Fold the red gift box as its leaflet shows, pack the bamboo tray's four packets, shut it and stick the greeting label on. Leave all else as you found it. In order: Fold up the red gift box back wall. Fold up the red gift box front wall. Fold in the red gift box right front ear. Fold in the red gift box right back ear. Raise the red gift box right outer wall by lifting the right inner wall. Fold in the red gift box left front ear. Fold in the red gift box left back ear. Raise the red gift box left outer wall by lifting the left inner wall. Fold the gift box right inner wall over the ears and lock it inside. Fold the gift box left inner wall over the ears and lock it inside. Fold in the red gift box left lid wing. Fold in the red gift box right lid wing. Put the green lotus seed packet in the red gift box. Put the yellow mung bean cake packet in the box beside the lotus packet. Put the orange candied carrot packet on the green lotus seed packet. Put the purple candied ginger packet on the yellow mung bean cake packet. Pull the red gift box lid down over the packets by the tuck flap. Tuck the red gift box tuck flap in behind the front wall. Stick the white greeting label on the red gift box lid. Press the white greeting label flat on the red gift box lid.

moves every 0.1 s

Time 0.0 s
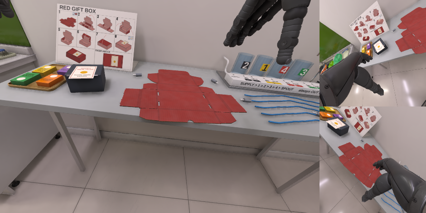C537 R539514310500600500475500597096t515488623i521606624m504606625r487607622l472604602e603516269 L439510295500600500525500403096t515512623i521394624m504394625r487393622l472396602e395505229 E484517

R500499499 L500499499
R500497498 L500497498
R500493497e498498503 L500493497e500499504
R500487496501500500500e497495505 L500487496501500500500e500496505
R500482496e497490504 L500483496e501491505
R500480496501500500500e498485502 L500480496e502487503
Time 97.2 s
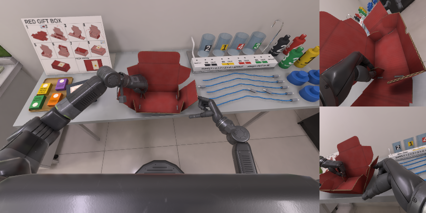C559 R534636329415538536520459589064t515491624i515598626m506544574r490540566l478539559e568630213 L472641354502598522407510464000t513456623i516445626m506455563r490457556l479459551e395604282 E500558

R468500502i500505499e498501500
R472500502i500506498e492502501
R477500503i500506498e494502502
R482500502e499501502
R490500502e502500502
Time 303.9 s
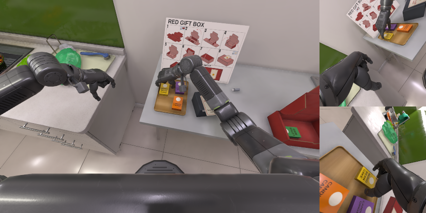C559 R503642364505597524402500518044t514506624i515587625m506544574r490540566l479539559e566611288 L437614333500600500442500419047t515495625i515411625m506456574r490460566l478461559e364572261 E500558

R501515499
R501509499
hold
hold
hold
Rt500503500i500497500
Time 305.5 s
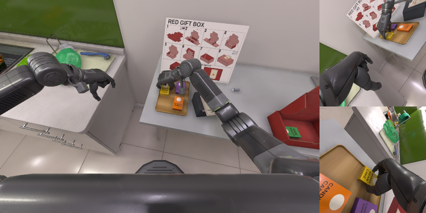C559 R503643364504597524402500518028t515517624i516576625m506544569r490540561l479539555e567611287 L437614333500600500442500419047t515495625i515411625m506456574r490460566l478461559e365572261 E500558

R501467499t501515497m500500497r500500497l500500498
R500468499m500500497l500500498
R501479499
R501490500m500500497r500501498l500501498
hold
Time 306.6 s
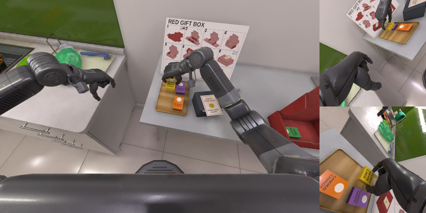C559 R514629360506597524403500524028t515517624i516576625m506545562r490541557l478541551e576608287 L437614333500600500442500419047t515495625i515411625m506456574r490460566l478461559e365572261 E500558

R557479478500512500500
R556486475500516500500
R556492472500519500500
R556495471499520500500e536504459
R557496470499521500500e534502457
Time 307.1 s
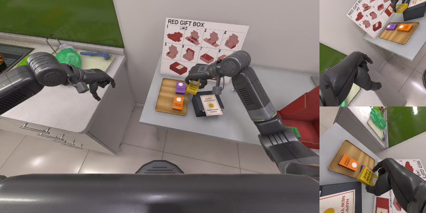C559 R540623349511597522413499549028t515517624i516576625m506545562r490542556l478542551e595609271 L437614333500600500442500419047t515495625i515411625m506456574r490460566l478461559e364572261 E500558

R556497470499521500500
R556496470500521500500
R555496470500521500500
R554497469500521499500e526490452
R553498468499520499500e521490450
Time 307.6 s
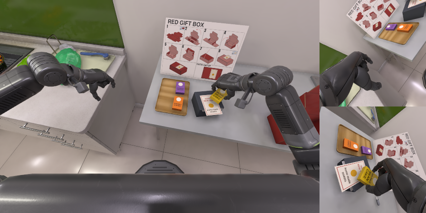C559 R568621334518597516435499576028t515517624i516576625m506545562r490542556l478542551e610606248 L437614333500600500442500419047t515495625i515411625m506456574r490460566l478461559e364572262 E500558

R550498464499520499500e516491447
R548499460499521500500e508494444
R546500457500521500500e499499442
R546501456500521500500e490504443
R545501456499521499500e484507447
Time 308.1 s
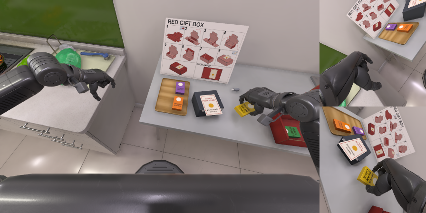C559 R591621314522597510465498594028t515517624i516576625m506545562r490542556l478542551e612605220 L437614333500600500442500419047t515495625i515411625m506456574r490460566l478461559e364572262 E500558

R545501456499521499500
R547501459499520499500
R550502464499518500500
R554502471499514500500
R559503477499511500500
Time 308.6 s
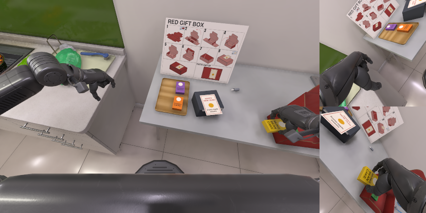C559 R614621295524597502495499600028t515517624i516576625m506545562r490542556l478542551e603607201 L437614333500600500442500419047t515495625i515411625m506456574r490460566l478461559e364572262 E500558

R561502483499508500500
R562502486499507500500
R562501487499507499500
R562501486500507499500
R561501486500507499500
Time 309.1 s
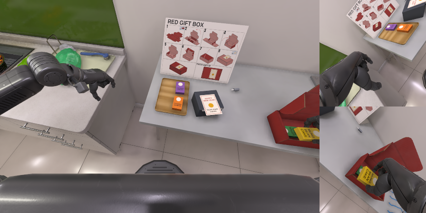C559 R644622287524597498508500600028t515517624i516576625m506545562r490542556l478542551e604604199 L436614333500600500442500419047t515495625i515411625m506456574r490460566l478461559e364572262 E500558

R560501488500507500500
R551503498500506499500
R538506513500504499500
R522512528
R511516535
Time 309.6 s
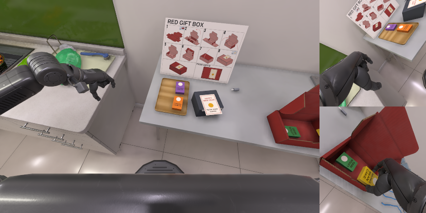C559 R666625288523597497516500599028t515517624i516576625m506545562r490542556l478542551e611600206 L436613333500600500442500419047t515495625i515411625m506456574r490460566l478461559e364572262 E500558

R505524530
R501531519
R499535508
R498533502
R498528500
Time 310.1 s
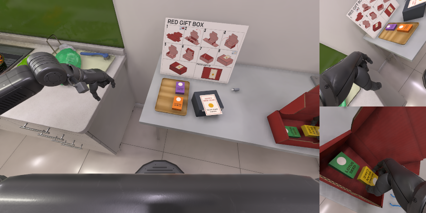C559 R668640296524597496516500599028t515517624i516576625m506545562r490542556l478542551e611603212 L436614333500600500442500419047t515495625i515411625m506456574r490460566l478461559e364572262 E500558

R499522500
R499515501
R499507501t502515498r500501499
hold
hold
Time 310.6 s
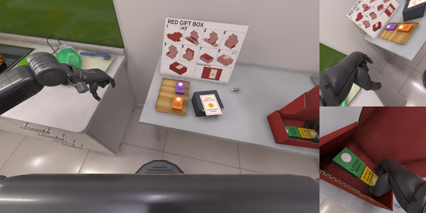C559 R668646296524597497516499599028t515517624i516576625m506545562r490543556l478542551e609605212 L437614333500600500442500419047t515495625i515411625m506456574r490460566l478461559e364572262 E500558

Rt501507499i500493499
Rt500500499i500499500r500499500
Rt500499500i500501500
Rt500499500i500502500
Rt500499500i500502500
Rt500498500i500502500
Rt500493500i500507500m500499504r500498502l501498502
Rm500498507r500499506l500499502
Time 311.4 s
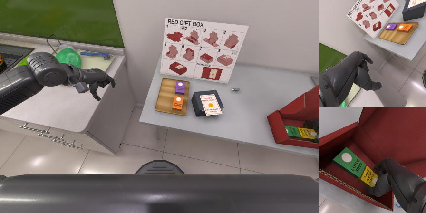C559 R668647296524597497516500599035t515513624i515580625m506545563r490541556l478542551e609605212 L436614333500600500442500419047t515495625i515411625m506456574r490460566l478461559e364572262 E500558

Rm500499508r500499505l501498506
Rt500499500m500499507l500500504
Rm500500505r500500502l500499503
Rr500500502l500500502
R499489500m500501502
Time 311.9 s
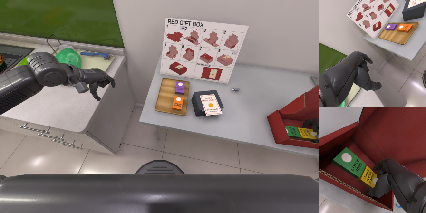C559 R668647296524597497516500599041t515508624i515585625m506543573r490540562l478540557e609605212 L436614333500600500442500419047t515495625i515411625m506456574r490460566l478461559e364572262 E500558

R499470500r500500502l500500502
R499455498r500500502
R498452493r500500502
R495459482r500500502l501500501
R490467470l501499501
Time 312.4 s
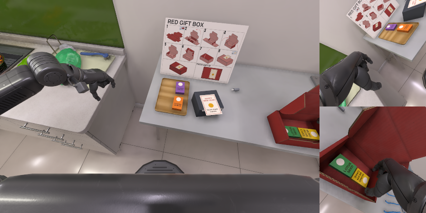C559 R667629293524597497516499599041t515509624i515585625m506544574r490540565l478540559e612600209 L436614333500600500442500419047t515495625i515411625m506456574r490460566l478461559e364572262 E500558

R479478468
R465486479499497501500
R451492494499495501500
R442495508499493501500
R437498515499493501500
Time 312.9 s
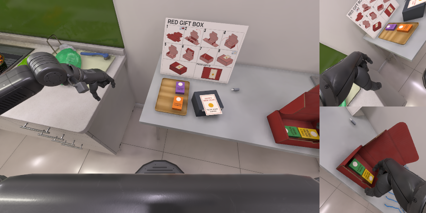C559 R649622285524597498510500599041t515509624i515585625m506544574r490540566l479539560e605603199 L436614333500600500442500419047t515495625i515411625m506456574r490460566l478461559e364572262 E500558

R435499517499493502500
R434499517499493502500
R435498517499493502500
R437498519499492502500
R441498524499490502500
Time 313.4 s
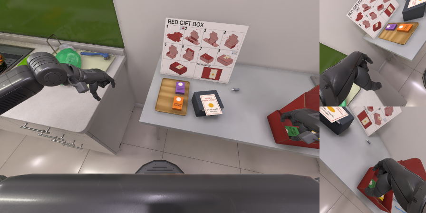C559 R618621294522597499498501600041t515509624i515585625m506544574r490540566l479539560e604606201 L437614333500600500442500419047t515495625i515411625m506456574r490460566l478461559e364572262 E500558

R444499531498486502500
R449498539498483503500
R452498544498480504500
R454499547498479504500
R454499547498479504500
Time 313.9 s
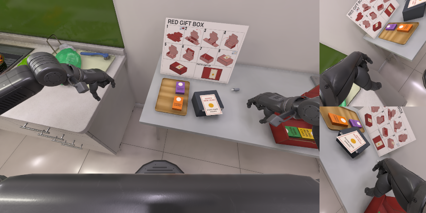C559 R593621312518598501470504595041t515509624i515585625m506544574r490540566l479539560e615601221 L437614333500600500442500419047t515495625i515411625m506456574r490460566l478461559e364572262 E500558

R453499547498479504500e509492563
R451499543499479504500e497501561
R447499537499477504500e486509558
R443500528498475505500e479513553
R438501520498472505500e474515549
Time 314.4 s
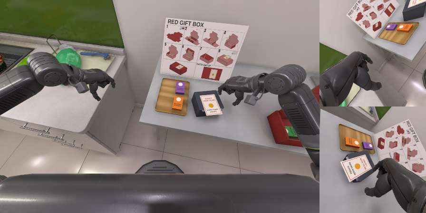C559 R568622330512599503437506578041t515509624i515585625m506544574r490540566l479539560e614602249 L437614333500600500442500419047t515495625i515411625m506456574r490460566l478461559e364572262 E500558

R436503514498472505500e470514545
R436503512498472505500e467513544
R436505511498473505500
R438510511498474505500
R442518510498477504500
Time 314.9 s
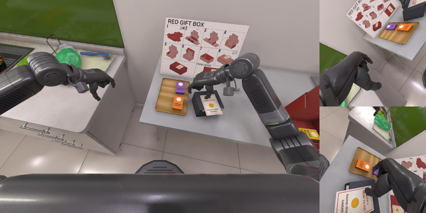C559 R537624337503600502409502541041t515509624i515585625m506544574r490540566l479539560e598607271 L437614333500600500442500419047t515495625i515411625m506456574r490460566l478461559e364572262 E500558

R446528509498481503500
R458527506499487502500
R478515503
hold
R502499499
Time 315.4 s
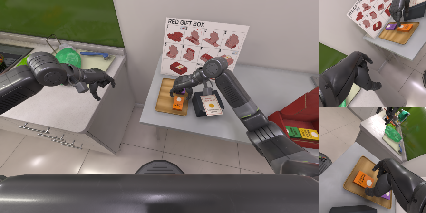C559 R521633340500600500403500523041t515509624i515585625m506544574r490540566l479539560e586610278 L437614333500600500442500419047t515495625i515411625m506456574r490460566l478461559e365572261 E500558

hold
hold
hold
R501510499t500498500i500502500
R501520499
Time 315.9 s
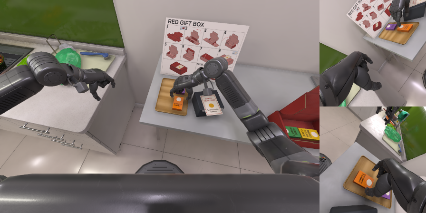C559 R521634340500600500403500523041t515508624i515585625m506544574r490540566l479539560e586611278 L437614333500600500442500419047t515495625i515411625m506456574r490460566l478461559e364572261 E500558

R501525499
R501521499
R501517500
R501515499
R500510499
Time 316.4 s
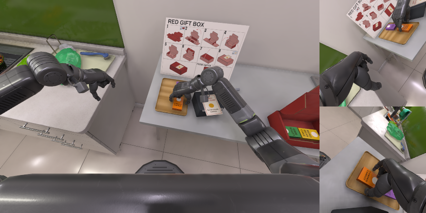C559 R521645340500600500403500523044t514507624i515587625m506544574r490540566l479539560e586613274 L437614333500600500442500419047t515495625i515411625m506456574r490460566l478461559e364572261 E500558

hold
hold
hold
Rt501506500i500494500
Rt501512500i500488500
Rt500512500i500488500
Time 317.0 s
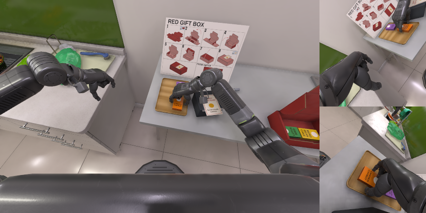C559 R521646340500600500403500523036t515512624i515582625m506544574r490540566l479539560e586614274 L437614333500600500442500419047t515495625i515411625m506456574r490460566l478461559e364572261 E500558

Rt500503500i500497500
Rt500506499i501494499m500500498r500500498l500501498
Rt501511498i501489498m500500497r500500497l501500497
R501493499t501513498i501487498m500500497
R501481499t501514498i501486498m500500497r500500497l501500497
